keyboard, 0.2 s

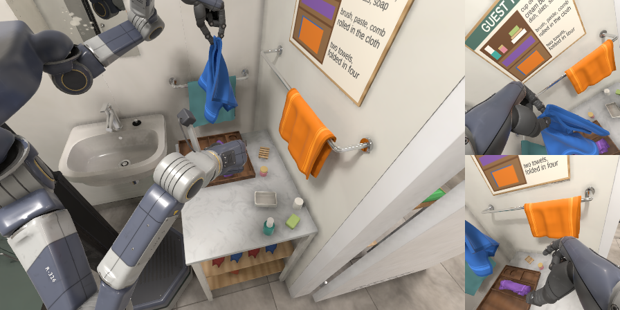R -23 428 417, -19 64 74, 97 1 24, 55, tips 15 -1 125, 15 94 126, 6 44 74, -10 40 66, -21 39 59. L -50 238 660, 14 99 4, -96 14 -23, 0, tips 15 -37 124, 17 -55 125, 7 -45 63, -10 -43 56, -22 -42 51. Base. Camera 850, -1 74 67, 100 1 0

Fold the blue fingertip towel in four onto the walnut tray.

R> x1
